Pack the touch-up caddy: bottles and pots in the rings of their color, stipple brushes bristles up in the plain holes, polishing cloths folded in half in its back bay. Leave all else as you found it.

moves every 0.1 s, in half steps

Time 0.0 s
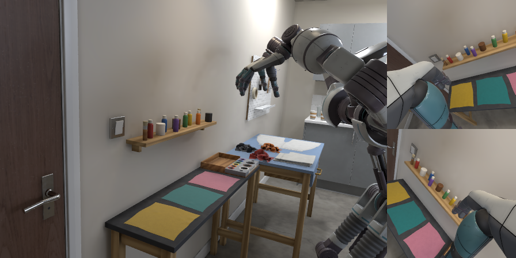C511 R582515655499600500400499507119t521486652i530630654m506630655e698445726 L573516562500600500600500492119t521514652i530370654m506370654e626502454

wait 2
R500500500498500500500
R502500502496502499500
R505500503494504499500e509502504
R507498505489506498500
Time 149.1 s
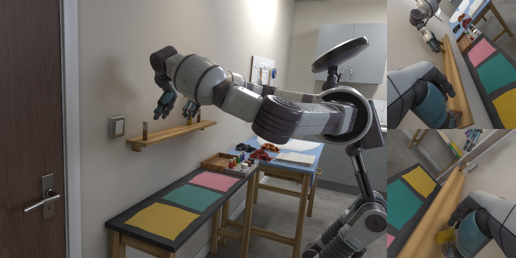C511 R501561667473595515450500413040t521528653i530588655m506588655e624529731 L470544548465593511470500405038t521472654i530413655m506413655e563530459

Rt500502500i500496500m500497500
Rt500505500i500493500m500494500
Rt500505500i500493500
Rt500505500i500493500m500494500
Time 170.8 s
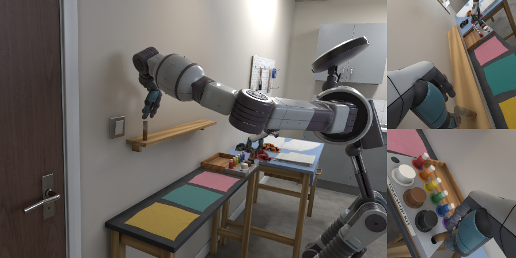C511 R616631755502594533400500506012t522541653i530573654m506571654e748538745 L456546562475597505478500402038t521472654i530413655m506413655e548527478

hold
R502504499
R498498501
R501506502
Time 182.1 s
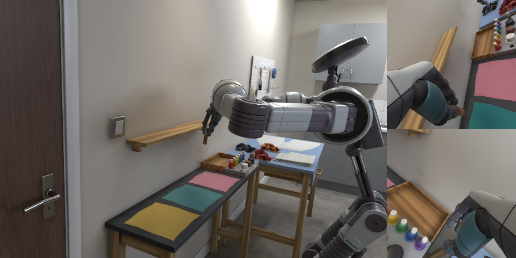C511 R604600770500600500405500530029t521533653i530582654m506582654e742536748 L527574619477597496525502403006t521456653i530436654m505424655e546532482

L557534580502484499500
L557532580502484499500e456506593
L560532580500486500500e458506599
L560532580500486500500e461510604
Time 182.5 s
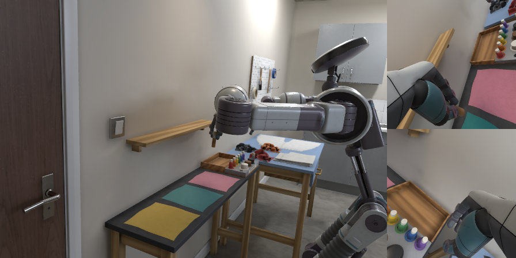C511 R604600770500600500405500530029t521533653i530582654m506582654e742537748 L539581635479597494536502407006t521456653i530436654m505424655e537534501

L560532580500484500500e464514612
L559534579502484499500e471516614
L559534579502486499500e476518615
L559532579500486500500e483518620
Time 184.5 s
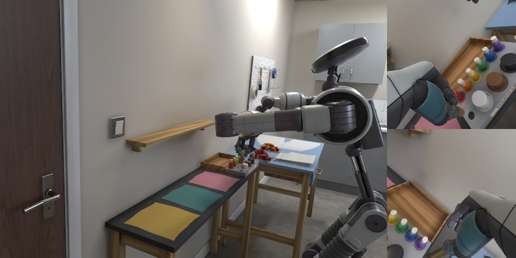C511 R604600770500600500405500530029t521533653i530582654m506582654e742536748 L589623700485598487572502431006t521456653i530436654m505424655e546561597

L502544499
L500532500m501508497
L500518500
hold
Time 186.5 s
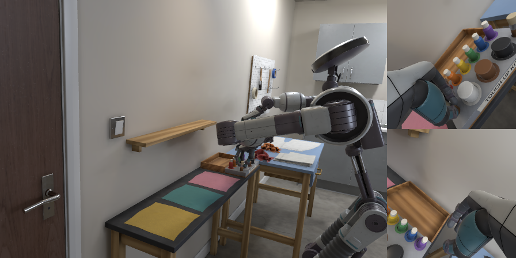C511 R604600770500600500405500530029t521533653i530582654m506582654e742536748 L589639700485598488572503431007t521457653i530435654m506424655e548570596

hold
Lt499496499m500504498
Lt501500500m500501500
Lt500501500i500499500m500499500
hold
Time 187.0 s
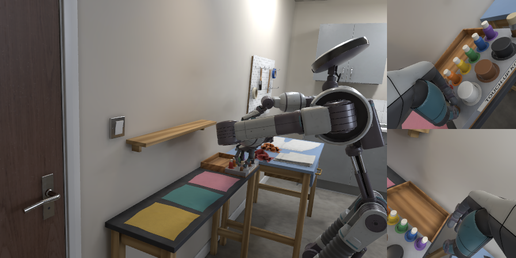C511 R604600770500600500405500530029t521533653i530582654m506582654e742536748 L589639700485598488572503431009t521458654i530434654m506424655e548570596

Lt499501500i500498500m500499500
Li500498500m500499500
Lt500505499i500494500m500495499
Lt500508499i500487500m500492499
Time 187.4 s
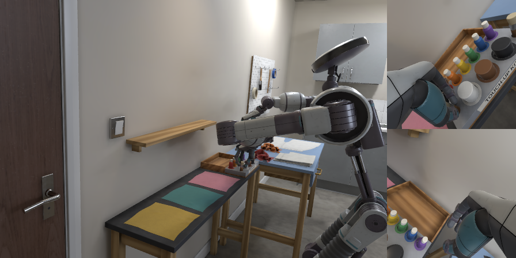C511 R604600770500600500405500530029t521533653i530582654m506582654e742536748 L589639700485598488572503431013t521460653i530432654m506421655e548570596

Lt500507500i500487501
Li500490501m500497500
Lm500501500
Lt501500500m500503500
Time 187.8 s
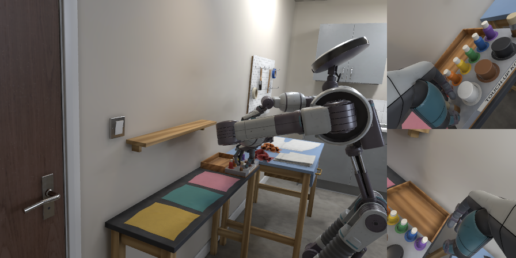C511 R604600770500600500405500530029t521533653i530582654m506582654e742536748 L589639700485598488572503431030t521467653i530418655m506415654e548570596

hold
hold
hold
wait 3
L500496500
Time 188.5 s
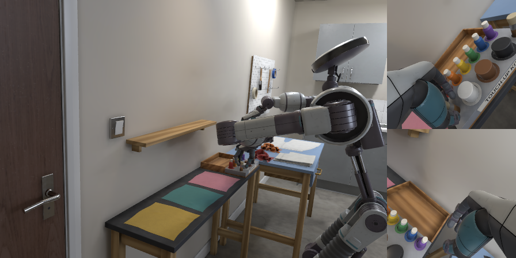C511 R604600770500600500405500530029t521533653i530582654m506582654e742536748 L589639700485598488572503431028t521467653i530418655m506418654e548570596

L500488500
L500474500
L500462500e494476502
L498452501e492470503
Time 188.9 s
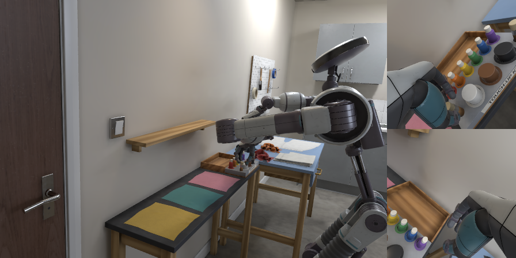C511 R604600770500600500405500530029t521533653i530582654m506582654e742536748 L589633700485598488572503431028t521467653i530418655m506418654e547567596

L500448500e492470503
L499450498e494474502
L497448500e493474500
L494452495e492474496
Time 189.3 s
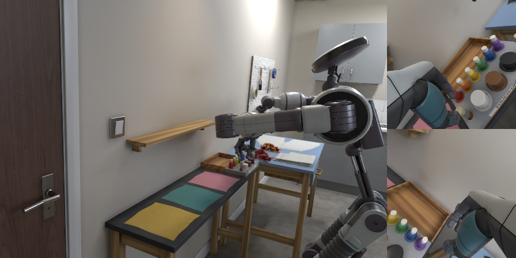C511 R604600770500600500405500530029t521533653i530582654m506582654e742536748 L589623700485598488572503431028t521467653i530418655m506418654e546561596

L489454488e487476489
L482452486e486472483
L480456482e486476480
L482462486e487476482
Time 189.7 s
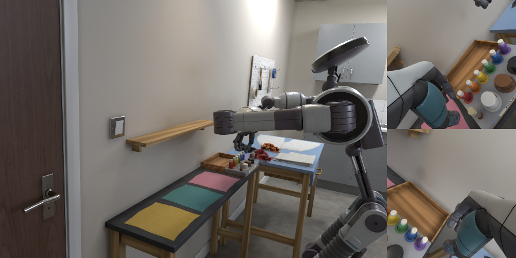C511 R604600770500600500405500530029t521533653i530582654m506582654e742536748 L585613697485598488572503431028t521467653i530418655m506418654e543556593

L487474489
L492486496
hold
hold
hold
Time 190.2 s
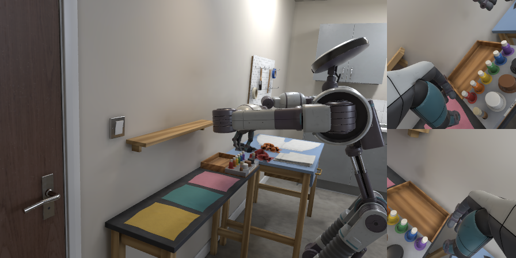C511 R604600770500600500405500530029t521533653i530582654m506582654e742537748 L584610696485598488572503431028t521467653i530418655m506418654e542554591

R495500493t500497500i500503500m500503500 L495500493t500503500i500496500m500496500
R490502483t500493500i500507500m500507500 L487502485502498499500t500507500i500493500m500493500
R481504470t500490500i500510500m500510500 L475504476t500510500i500490500m500490500
R474506457m500508500 L467508467502498496500i500492500m500492500
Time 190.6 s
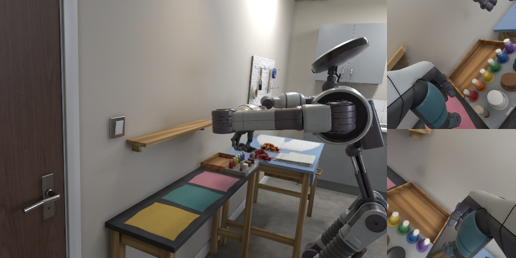C511 R603600767500600500405500530041t521528653i530589654m506589654e741537748 L582611693485598488573503431041t521473653i530411655m506411654e540554588

R465508444 L456510455504498495500e477504433
R458510431 L448510448504498495500e476502421
R450512420 L443510445505496497500e477504416
R447512412 L442510443504496495500e480506413
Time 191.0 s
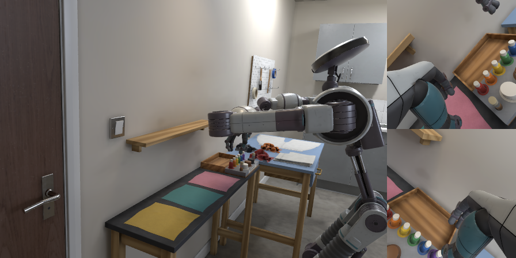C511 R594602753500600500405500530049t521523653i530593654m506593654e734538751 L572613684488599491574503433050t521477653i530407655m506407654e535555572

R447514412 L444514442504496495500e483508411
R446512413 L443510445505496497500e487504413
R445514412 L445512443505496497500e491504411
R446514411 L445512443504496495500e493504411
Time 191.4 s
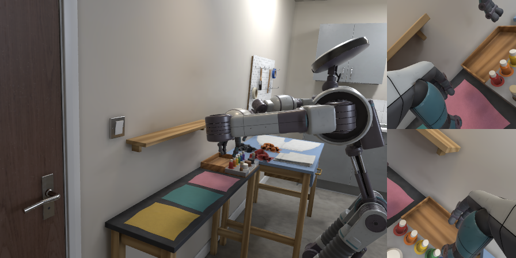C511 R583605735500600500405500530049t521523653i530593654m506593654e720542754 L560615672492599494576502435050t521477653i530407655m506407654e532557554

R446512411 L443510445505498494500e496502412
R447514412 L443512445505498494500e499502412
R447514412 L442512443505496497500e503502414
R446510413 L445510443505496497500e507500417
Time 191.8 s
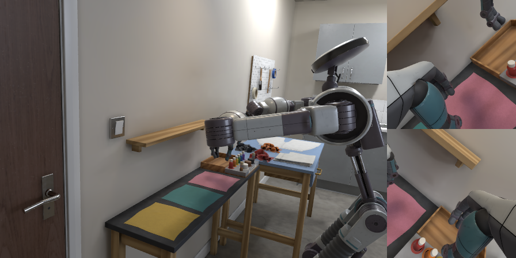C511 R571608717500600500405500530049t521523653i530593654m506593654e702546756 L548617661495600497577502437050t521477653i530407655m506407654e532557536

R446514413 L446518445504496495500e509502420
R448518417 L446526448504496495500e511506423
R453532423 L450540454e514514436
R458548434 L456552463503498498500e513520449
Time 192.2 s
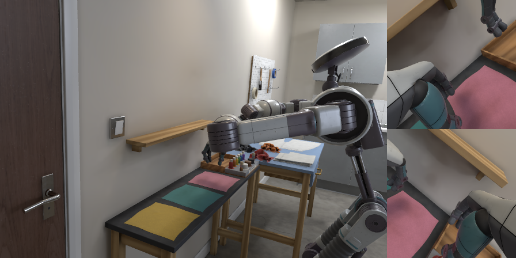C511 R560612700500600500405500530049t521523653i530593654m506593654e683550755 L537623651498600500579501438050t521477653i530407655m506407654e534558521

R470570450500500503500e445538485 L468562476e512526469
R480584468e464540487 L477568489e511530485
R490586485e482538488 L486560498e508528497
R495584493e490538490 L492552499e506524498
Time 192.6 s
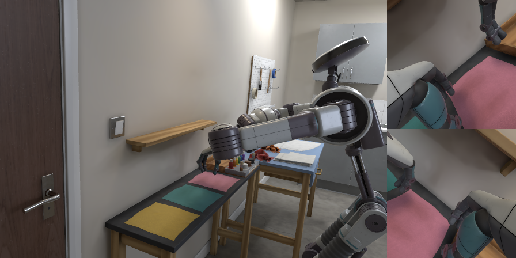C511 R555628692499600500405499530049t521523653i530593654m506593654e674558752 L532636648499600500579501439050t521477653i530407655m506407654e536564517

R499572498 L494536499
R499554498 L494522499
R499538498 L499512498
R499524498
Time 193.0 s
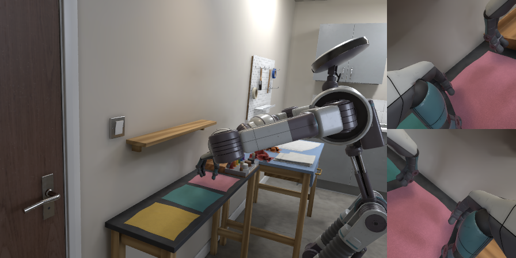C511 R554640692499600500405499530049t521523653i530593654m506593654e674564750 L531641647499600500579501439050t521477653i530407655m506407654e537567517

R500512500
hold
hold
hold
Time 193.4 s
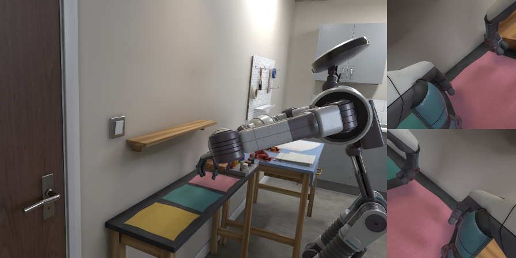C511 R554641692499600500405499530049t521523653i530593654m506593654e674565750 L531641647499600501579501439050t521477653i530407655m506407654e537566517

R500506500 L500508500
R500514500 L500516500
R501528502 L501528502
R500536503 L500536503
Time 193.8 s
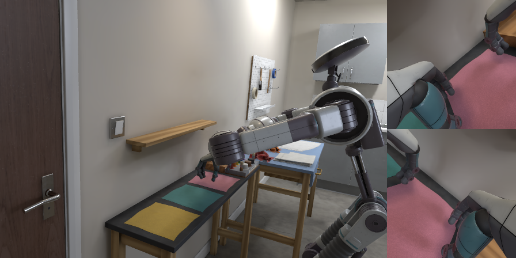C511 R554645692499600500405499530049t521523653i530593654m506593654e674567750 L531645647499600500579501439050t521477653i530407655m506407654e537568517

R500538500e495512496 L500540503
R500532500 L498532501e502512503
R498522501 L498522501e501504504
R500518500 L500516500
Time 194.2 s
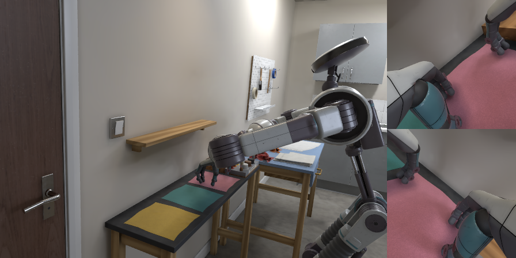C511 R554651692499600500405499530049t521523653i530593654m506593654e673569749 L530651648499600501579501439050t521477653i530407655m506407654e538571518

R502514499 L503514500
R500510500 L502512499
hold
R500502500
hold
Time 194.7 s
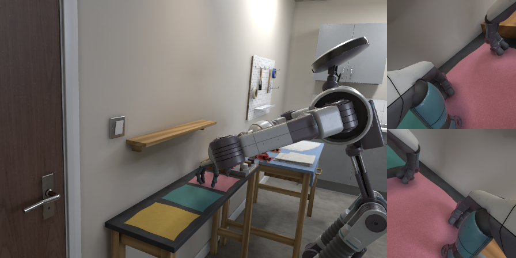C511 R554653692499600500405499530049t521524653i530593654m506593654e673570749 L531653648499600501579501439050t521477653i530407655m506407654e538572518

R500502500
Rt500499500 Lt500501500
hold
Rt500505500i500498500m500497500 Lt500496500i500504500m500503500
R500504500i500496500m500495500 Lt500495500i500505500m500505500
Li500506500
Rt500505500i500496500m500495500 Lt500495500i500506500m500505500
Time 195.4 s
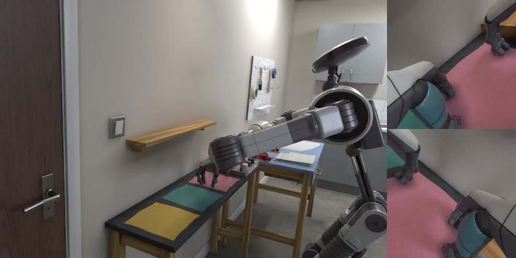C511 R554653692499600500405499530043t521526653i530589654m506590655e673570749 L531653648499600501579501439044t521475653i530411655m506411654e538572518

Ri500496500m500495500 Lt500495500i500506500m500505500
Rt501505500m500495500 Li500506500m500505500
Rt501506500i500496501m500495500 Lt500499500i500507500m500505500
Rt501506500m500495500 Li500507499m500505500
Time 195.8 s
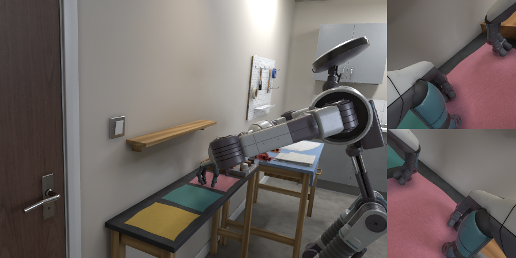C511 R555653692499600500405499530036t521528654i530585655m506584655e673570749 L531653648499600501579501439037t521475654i530417655m506417654e538572518

Rt501507499i500495500m500495500 Li500508499m500505500
Rt500508499i500493499m500494499 Li500507499m500505500
Ri500493499m500494499 Li500505500m500505500
Rt500505500i500495500m500494500 Li500504500m500505500
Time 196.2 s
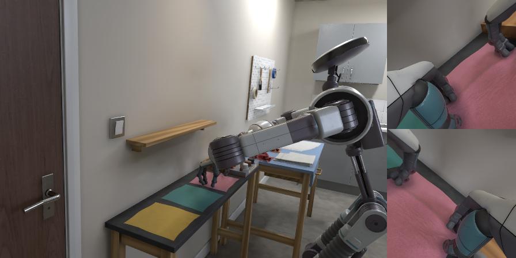C511 R554653692499600500405499530023t521534653i530578654m506578654e673570749 L531653648499600500579501439030t521475654i530425654m506424654e538572518

Rt500505500i500496500m500495500 Li500504500m500505500
Rt500505500i500496500m500496500 Li500505500m500505500
Rt500507500i500495500m500495500 Li500505500m500505500
Rt500508499i500495500m500495500 Li500505500m500505500
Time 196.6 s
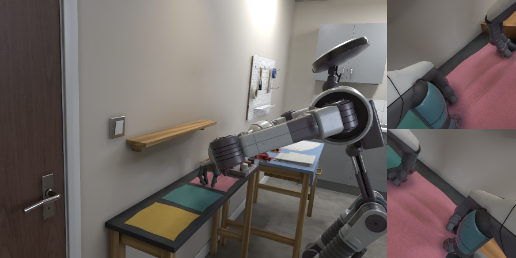C511 R555653692499600500405499530016t521537654i530573655m506573655e673570749 L531653648499600500579501439025t521475654i530430655m506430655e538572518

Rt500509499i500495500m500495500 Li500505500m500505500
Rt500508499i500494500m500495500 Li500505500m500505500
Rt500506500i500494500m500495500 Li500506500m500505500
Rt500506500i500494500m500495500 Li500506499m500506500
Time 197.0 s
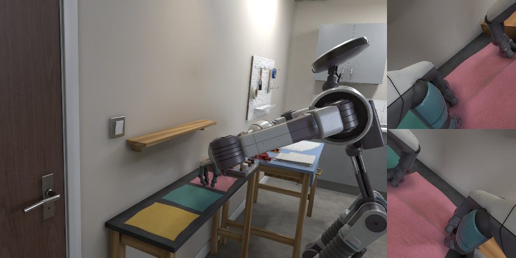C511 R554653692499600500405499530005t521543654i530568655m506568655e673570749 L531653648499600501579501439020t521475654i530435655m506435655e538572518

Rt500507499i500493499m500495500 L500506500t500489499i500505498m500502499
Rt500504499i500493499m500494500 Lt501477496i499510496m501505497
Rt500505499i500496499m500499500 Lt503467492i499516493m501508495
Rt502516495i499491496m500496497 Lt504467491i499516493m501509496
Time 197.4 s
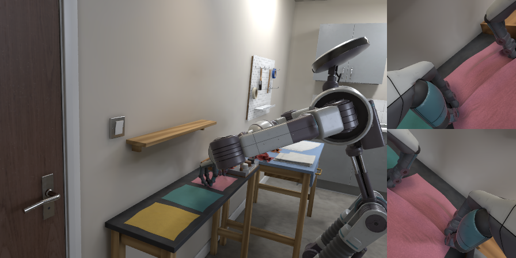C511 R554653692499600500405499530000t521545654i530561654m506564655e673570749 L531653648499600501579501439000t522459651i532444653m506442651e538572518

Rt503527491i499486494m501493496 Li498515493m500507497
Rt504533487i499483492m501490495 L499504498t502477492m500506498
Lt503476491
hold
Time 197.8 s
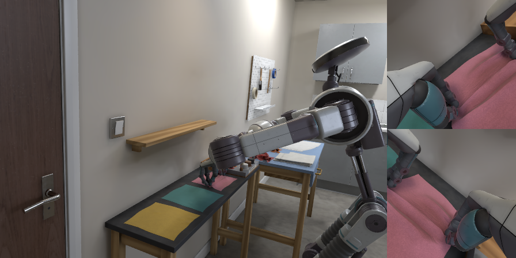C511 R554653692499600500405499530000t520548654i528560654m506564654e673570749 L531653648499600501579501439000t521458652i530443653m506445651e538572518

Rt505532487i500482492m501490495 Lt503476491
hold
Lt504475491
hold
R498502501 L499502498
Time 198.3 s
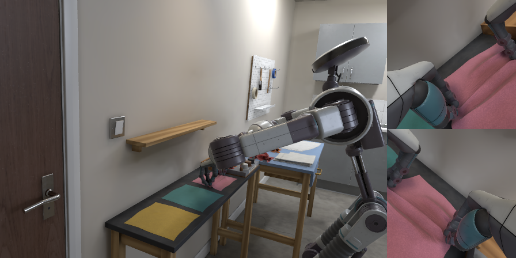C511 R554653692499600500405499530000t520548654i531558654m506564655e673570749 L531653648499600501579501439000t521457652i530442653m506445651e538572518

R498494501 L499494498
R498482501 L499484498
R500472500 L499474498
R500466500 L500468500t504476491
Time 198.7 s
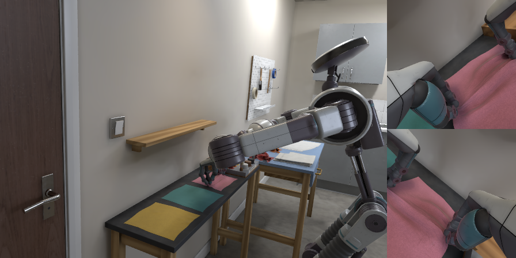C511 R554650692499600500405499530000t520548654i531558653m506564655e673569749 L531650648499600501579501439000t521456651i530442653m506445652e538571518

R500466500 L500468500
R501470502 L500470500e494480499
R501478502 L498476501
R500484500 L500484500
